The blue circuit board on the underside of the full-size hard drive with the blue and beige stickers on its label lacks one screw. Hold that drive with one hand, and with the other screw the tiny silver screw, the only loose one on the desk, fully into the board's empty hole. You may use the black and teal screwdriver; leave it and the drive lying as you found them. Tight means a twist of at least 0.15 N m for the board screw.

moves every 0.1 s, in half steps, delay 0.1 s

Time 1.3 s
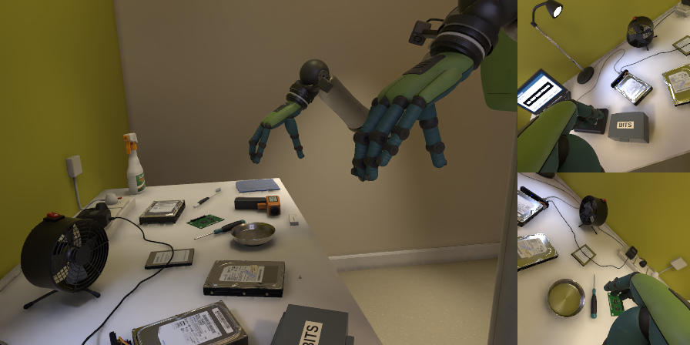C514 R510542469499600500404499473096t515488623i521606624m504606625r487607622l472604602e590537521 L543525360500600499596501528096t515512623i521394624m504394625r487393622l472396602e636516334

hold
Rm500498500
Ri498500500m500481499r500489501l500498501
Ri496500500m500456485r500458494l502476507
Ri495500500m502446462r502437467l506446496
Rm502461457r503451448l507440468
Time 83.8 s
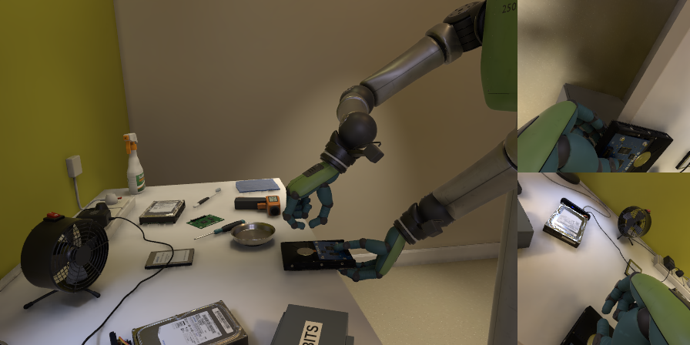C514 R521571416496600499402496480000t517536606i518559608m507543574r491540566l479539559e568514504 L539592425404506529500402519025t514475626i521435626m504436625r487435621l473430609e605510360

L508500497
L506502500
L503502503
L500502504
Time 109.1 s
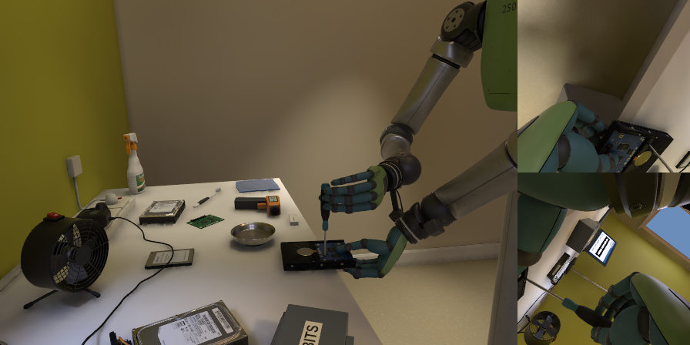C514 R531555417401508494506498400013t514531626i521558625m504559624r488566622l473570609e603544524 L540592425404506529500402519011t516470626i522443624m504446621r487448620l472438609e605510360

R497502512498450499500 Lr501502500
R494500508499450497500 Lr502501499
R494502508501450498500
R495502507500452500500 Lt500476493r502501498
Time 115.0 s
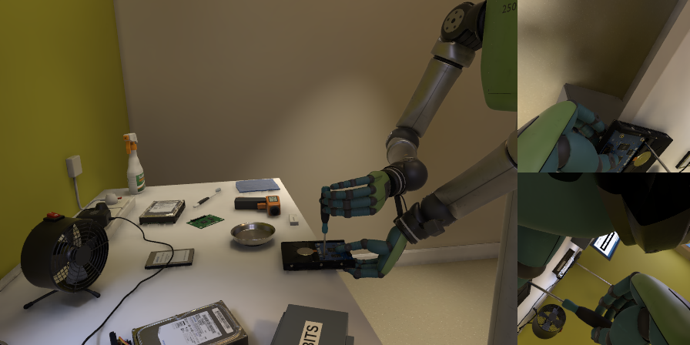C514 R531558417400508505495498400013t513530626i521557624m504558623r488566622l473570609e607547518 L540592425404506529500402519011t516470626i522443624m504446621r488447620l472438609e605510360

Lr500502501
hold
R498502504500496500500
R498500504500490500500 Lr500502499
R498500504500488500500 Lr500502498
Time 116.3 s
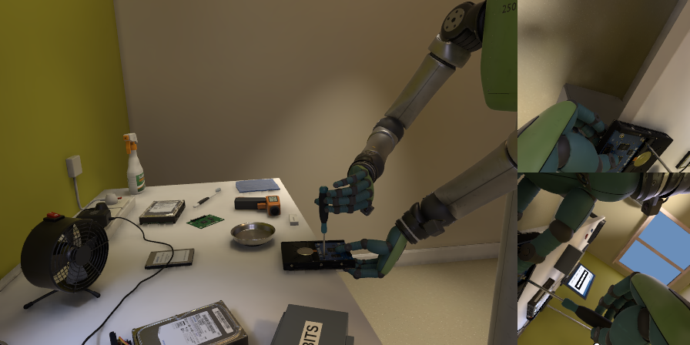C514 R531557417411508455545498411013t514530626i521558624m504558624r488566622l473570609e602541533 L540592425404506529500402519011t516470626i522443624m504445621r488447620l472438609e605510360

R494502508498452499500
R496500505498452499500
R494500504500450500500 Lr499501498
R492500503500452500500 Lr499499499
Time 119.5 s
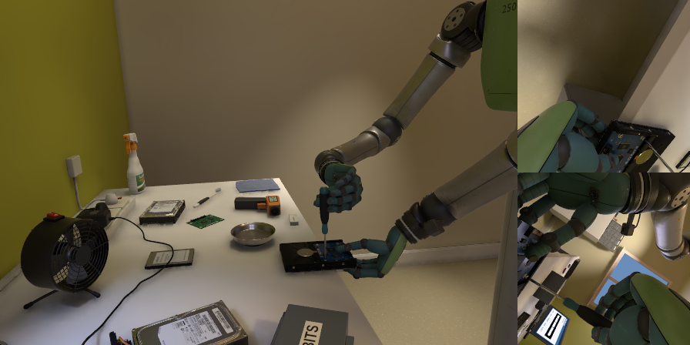C514 R530557418432509427573499432013t513531625i521559625m503559624r488566622l473570609e598540530 L540592425404506529500402519011t517470626i522443624m504445622r488448620l472438609e605510360

R506506496500544500500 Lr499502499
R504506495500544500500
R502504494500546500500 Lr499502500
R502504494500546500500
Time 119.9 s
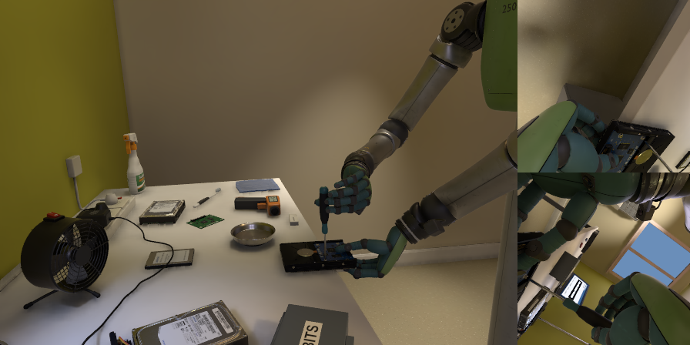C514 R531557417412508453547498412013t513531626i521558624m503559624r488566622l473570609e604542532 L540592425404506529500402519011t517470626i522443624m504445622r487448620l472438609e605510360

R502504496500546500500 Lr500501500
R504504495502546501500 Lt500475492r501501500
R505504493502544501500 Lr502500500
R503506493500540500500
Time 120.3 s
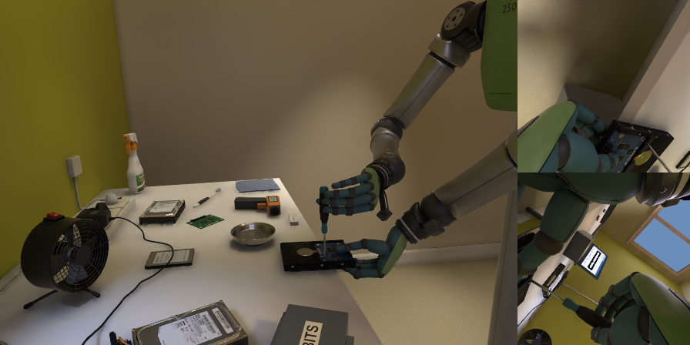C514 R531557417402508485515498401013t513530626i521558624m504558623r488566622l473570609e598540529 L540592425404506529500402519011t517470626i522443624m504445622r488448620l472438609e605510360

R500506494500532500500
R501504498501522498500 Lr500501499
R500504500501512498500 Li498509496
Lr499501498
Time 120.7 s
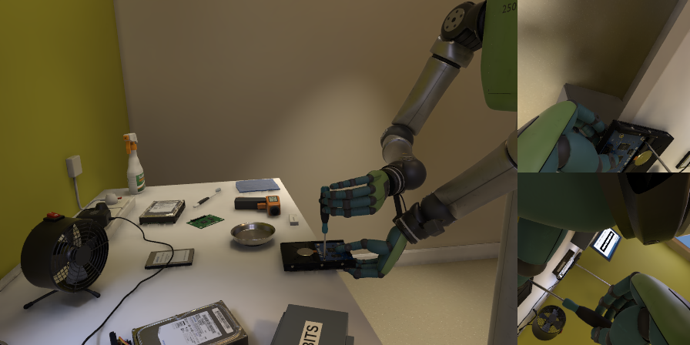C514 R531557417400509504495498400013t513530626i521558624m504558623r488566622l473570609e603545520 L540592425404506529500402519011t517470626i522443624m504445622r489447620l472438609e605510360

Lr499501499
Lr499502499
Lm500506497r499502500
R499502502500496500500 Lr499502501
R498500504500490500500 Lr500502501
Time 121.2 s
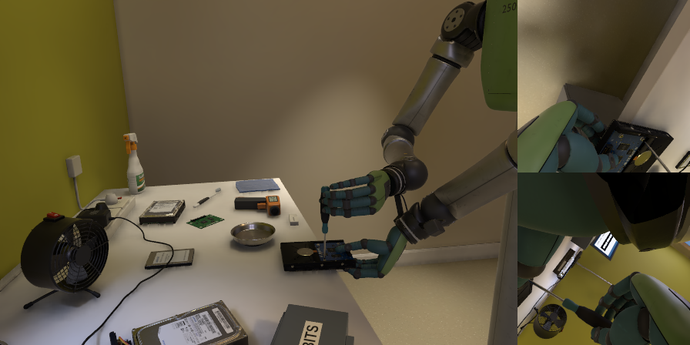C514 R531557417400509505495498400013t513530626i521558624m504558623r488566622l473570609e603546519 L540592425404506529500402519011t516470626i521443624m504445621r487448620l472438609e605510360

R498500504500486500500 Lr502502501
R498500504500484500500 Lr502501500
R498498506500474500500 Lr502501498
R497498507500462500500 Lr502499499
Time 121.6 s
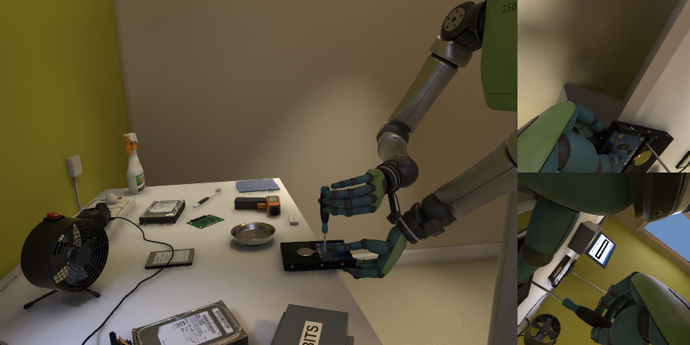C514 R531557417401508492508498400013t514530626i521558624m504558623r488566622l473570609e601543524 L540592425404506529500402519011t516470626i521443624m504446621r488448621l472438609e605510360

R494498508500456500500 Li500508497r501498499
R495498507498452499500 Lr499499499
R496500505501452498500 Lt500476492r498500499
R499504508501452498500 Lr499501500
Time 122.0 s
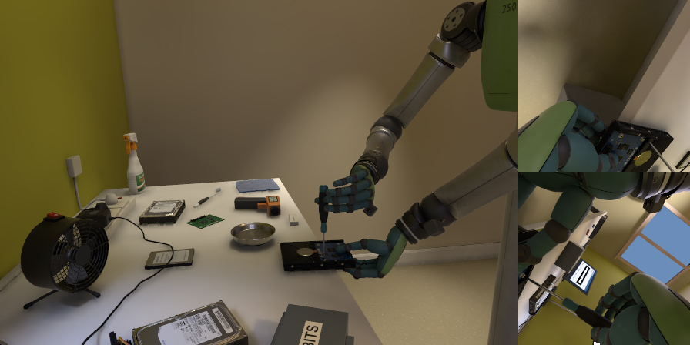C514 R531557417409508459541498409013t514530626i521558624m504558624r488566622l473570609e599539533 L540592425404506529500402519011t516470626i522443624m504446621r489446620l472438609e605510360

R497502507501452498500
R497502507500452500500
R491498505500452500500 Lr500501500
R494500504498452499500
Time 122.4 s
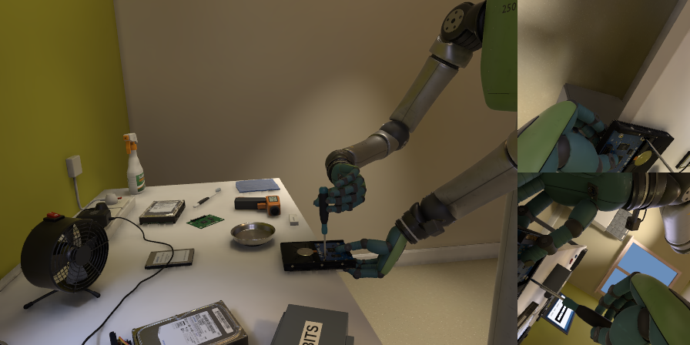C514 R531557418429509430570499429013t514530626i521558624m504558624r488566622l473570609e604543530 L540592425404506529500402519011t516470626i522443624m504446621r488447620l472438609e605510360

R491498505500452500500
R494498504500452500500 Lr500501500
R493500501501452498500
R493500501501452498500 Lr500502500
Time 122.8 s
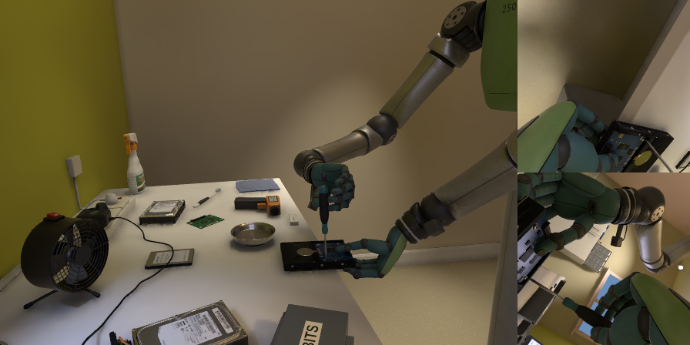C514 R530557418459508409591498459013t514530626i521558624m504558624r488566622l473570609e592538524 L540592425404506529500402519011t516470626i522443624m504446621r488447620l472438609e605510360

R493500501500454500500
R493500501502458501500
R494500500502468501500 Lr501502499
R498500499502478501500 Lr501501498
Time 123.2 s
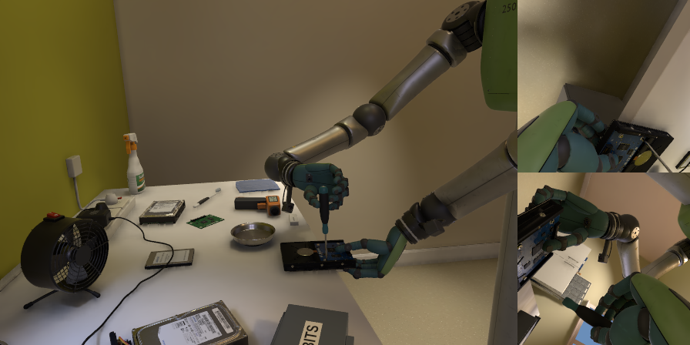C514 R530557418491508401600498491013t514530626i521558624m504558624r488566622l473570609e578528510 L540592425404506529500402519011t516470626i522443624m504446621r488448621l472438609e605510360

R500500500
R498502499
Lr499501499
Lr499501500
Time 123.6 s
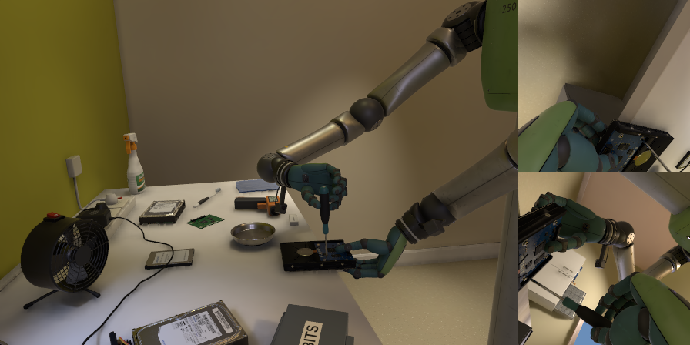C514 R530558419498509400600499497013t514530626i521558624m504558624r488566622l473570609e574523503 L540592425404506529500402519011t516470626i522443624m504446621r488447619l472438609e605510360

Lr499501500
R500500500 Lr499501501
Lr500502501
R500496500 Lr501502501
R500492500 Lr502502500
Lr502501499
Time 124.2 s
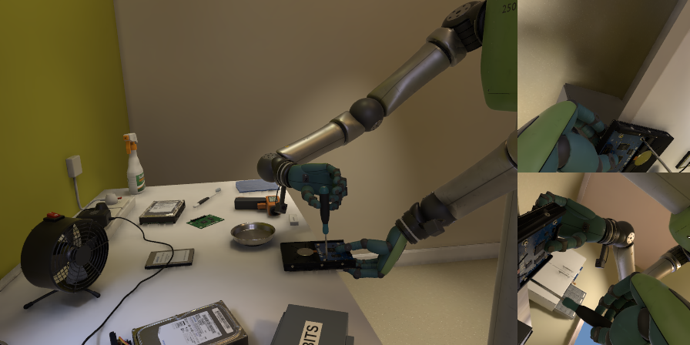C514 R530557418497509400600499497013t514530626i521558624m504558624r488566622l473570609e574523503 L540592425404506529500402519011t516470626i522443624m504446621r487448621l472438609e605510360

Lr502500498
Lr501498499
Lr499499499
Lr498500499
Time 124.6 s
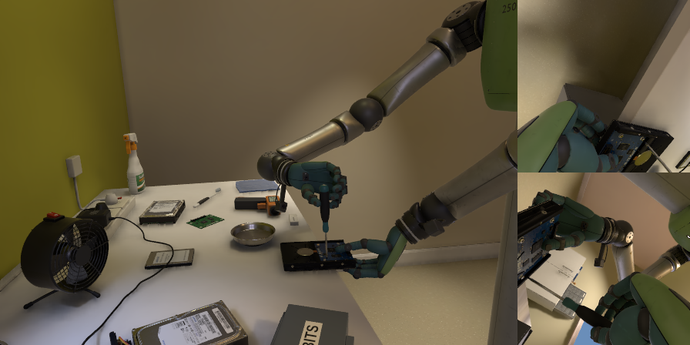C514 R530557418497509400600499497013t514530626i521558624m504558624r488566622l473570609e574523504 L540592425404506529500402519011t516470626i522443624m504446621r489447620l472438609e605510360

hold
Lr500501500
R496500500 Lr500501501
R493500501
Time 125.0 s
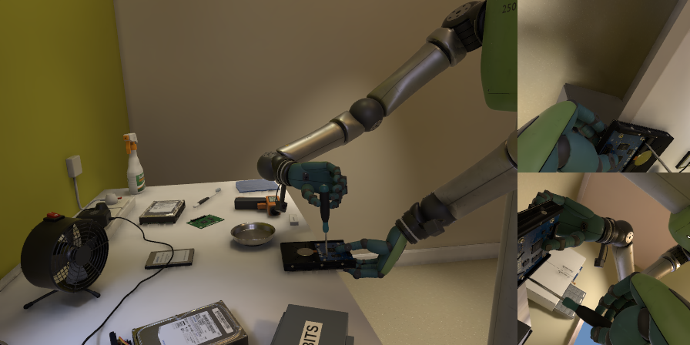C514 R530557418497509400600499497013t514530626i521558624m504558624r488566622l473570609e574523504 L540592425404506529500402519011t516470626i522443624m504446621r488447619l472438609e605510360

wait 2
Lr501501499
Lr501502499
Lr501502499
Lr500502499
hold
R500502500 Lr499502499
R498504499
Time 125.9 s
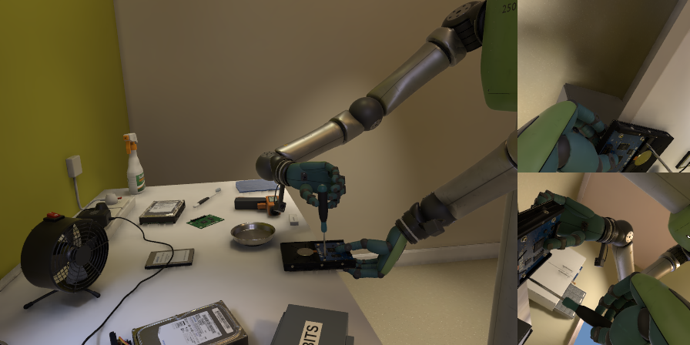C514 R529557419497509400600499497013t514530626i521558624m504558624r488566622l473570609e573523503 L540592425404506529500402519011t516470626i522443624m504446621r488448620l472438609e605510360

R498504499 Lr499501500
R500504500 Lr500501500
Lr501501500
Lr502501500
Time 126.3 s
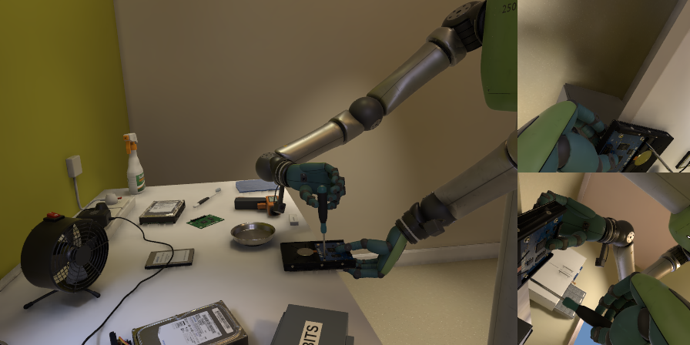C514 R529557418497509400600499497013t514530626i521558624m504558624r488566622l473570609e573522502 L540592425404506529500402519011t516470626i522443624m504446621r487448620l472438609e605510360

Lm501506496
Lr502501499
R499502502 Lt499476493r501501499
Lm500506497r499501498
R500500500501498498500
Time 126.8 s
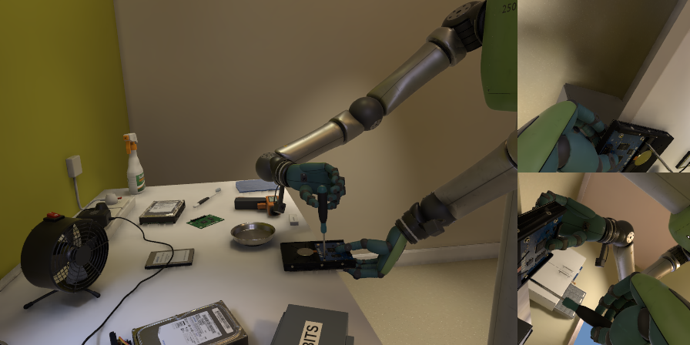C514 R529557419497509400600499497013t514530626i521558624m504558624r488566622l473570609e573522502 L540592425404506529500402519011t516470626i522443624m505445621r489447620l472438609e605510360

R498500499500494500500
R498502499500488500500 Lr499502500
R494504500500486500500 Lr499502501
R498502499500486500500e476434403
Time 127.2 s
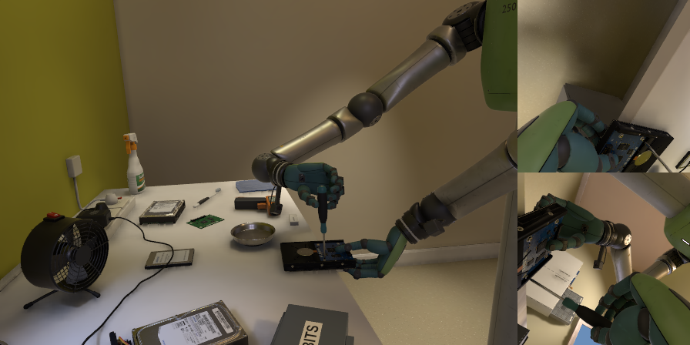C514 R529558419504508400600498504013t514530626i521558624m504558624r488566622l473570609e571519498 L540592425404506529500402519011t516470626i522443624m505445621r487448620l472438609e605510360

Re486456435 Lr500502501
R501502498502502501500e504516521 Lr501501500
R499502502500510500500 Lt500476492r502501500
R500500504500516500500 Lr502501498
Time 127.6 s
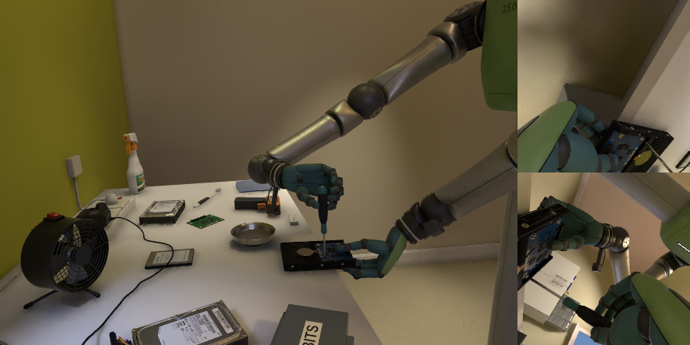C514 R529558418506509401600499506013t514530626i521558624m504558624r488566622l473570609e569513488 L540592425404506529500402519011t516470626i522443624m505445621r487448621l472438609e605510360

R502500501500516500500 Lr502499498
R504502500500522500500 Lr501498499
R504502500500526500500e532540572 Lr499499499
R503502503500506500500 Lr498501500
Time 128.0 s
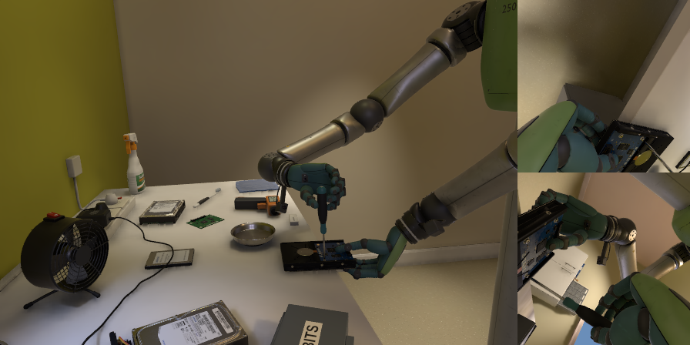C514 R529558418492509401600499491013t514530626i521558624m504558624r488566622l473570609e575524504 L540592425404506529500402519011t516470626i522443624m505445621r489446620l472438609e605510360

R499502502498484499500
R496500498498484499500
hold
R500500500502498501500
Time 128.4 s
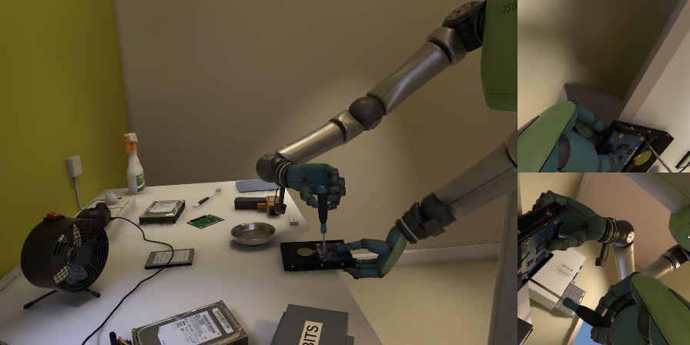C514 R529558419497508400600498497013t514530626i521558624m504558624r488566622l473570609e573522503 L540592425404506529500402519011t516470626i522443624m505445621r487447620l472438609e605510360

Li499508497r501501501
hold
R500502500
R500504500 Lr500501499
R500506500500506500500 Lr500502498
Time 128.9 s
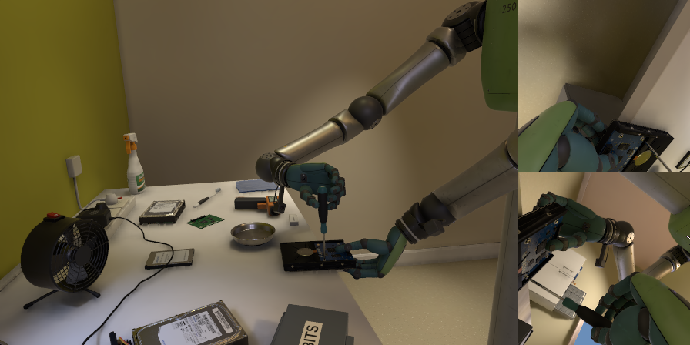C514 R529558419498509400600499498013t514531626i521558624m504558624r488566622l473570609e573522503 L540592425404506529500402519011t516470626i522443624m505445621r488447621l472438609e605510360

R502504501500512500500
R504504502500524500500 Lr499502498
R506506500500536500500
R508506501500542500500 Lr500501499
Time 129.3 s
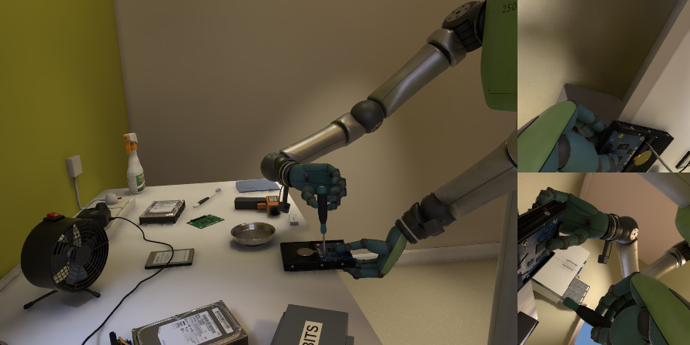C514 R529558418488508401599499488013t514530626i521558624m503558624r488566622l473570609e577526509 L540592425404506529500402519011t516470626i522443624m505445621r488448620l472438609e605510360

R508504501500544500500 Lr501501500
R508504501500546500500 Lr502501501
R509504499500546500500
R507506499500546500500 Lr501502501
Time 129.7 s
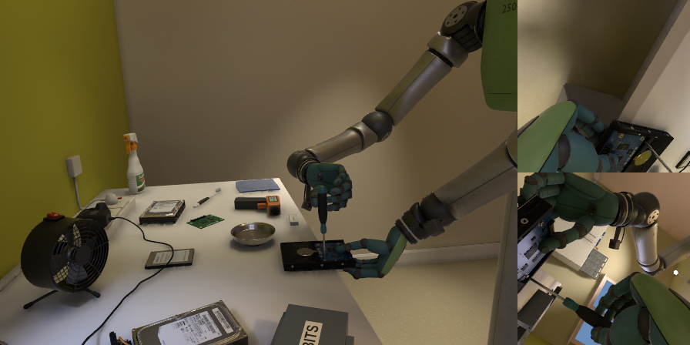C514 R530557418457509410590499457013t514530626i521558624m503558624r488566622l473570609e589536524 L540592425404506529500402519011t516470626i522443624m505445621r488447620l472438609e605510360

R507506499500546500500
R508506497500546500500 Lt500476492r499502499
R506506496500546500500 Li499507497r499501498
R506506496500546500500 Lr498499499
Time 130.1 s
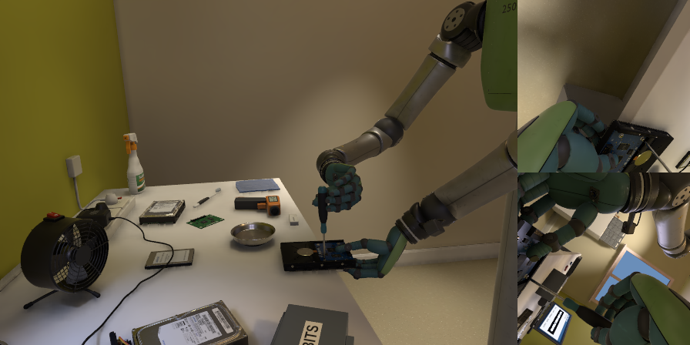C514 R530557418430508429571499430013t513530626i521558624m504558623r488566622l473570609e601541531 L540592425404506529500402519011t516470626i522443624m505445621r488448621l472438609e605510360

R506506496500546500500 Lr498499499
R504504495500546500500 Lr499500499
R504502495500546500500 Lr501500499
R503502497499546502500 Lr501501500
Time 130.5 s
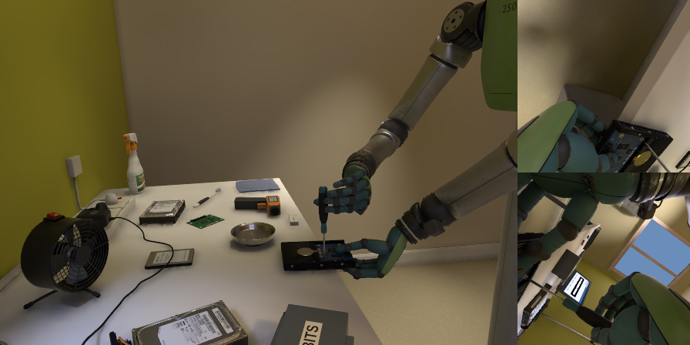C514 R530557418411509456544498410013t513530626i521558624m504558623r488566622l473570609e603541533 L540592425404506529500402519010t516469626i521443624m505445621r486447620l472438609e605510360

R504504495501546503500 Lm500507497r501501501
R506504492502544501500
R503504493501542498500 Li500508497r501501500
R502504494501532498500
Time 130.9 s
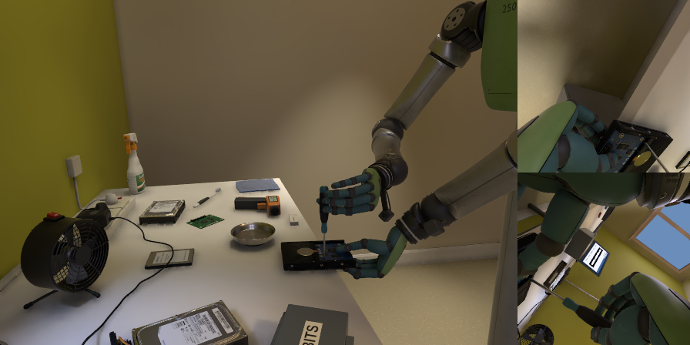C514 R531557418401508488512498401013t514530626i521558624m504558623r488566622l473570609e599541528 L540592425404506529500402519010t516469626i521443624m505446621r487447620l472438609e605510360

R503504497500522500500 Lr501501499
R500504500500512500500 Li499507497
Lm500506496
Lr500501499
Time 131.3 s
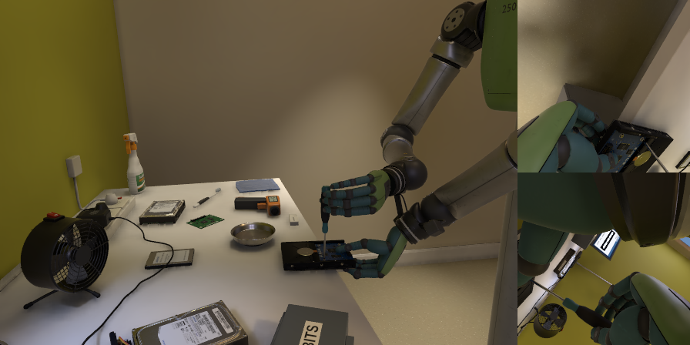C514 R531558418400508505495498400013t514530626i521558624m504558623r488566622l473570609e603545520 L540592425404506529500402519010t516469626i522443624m505446621r488447620l472438609e605510360

Lr499501499
Lr499501500
R499502502500494500500 Lr499502500
R498500504500490500500 Lr499502501
R496500505500486500500 Lr500502500
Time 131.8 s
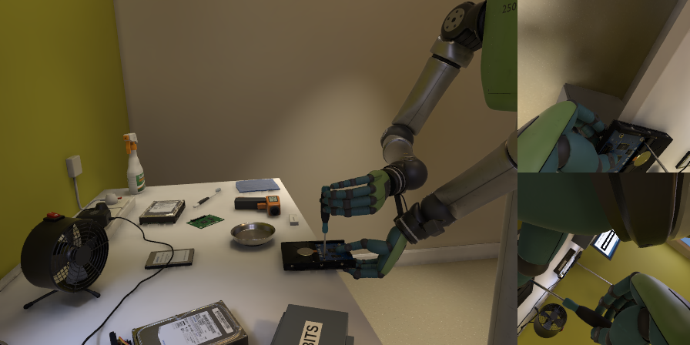C514 R531558418400508504496498400013t514530626i521558624m504558623r488566622l473570609e603545521 L540592425404505529500402519010t516469626i522443624m504446621r487448620l472438609e605510360

R497500503500484500500 Lr501501500
R498498506500474500500 Lr502501499
R497498507500462500500 Lr502501498
R494498508500456500500 Lr502499498
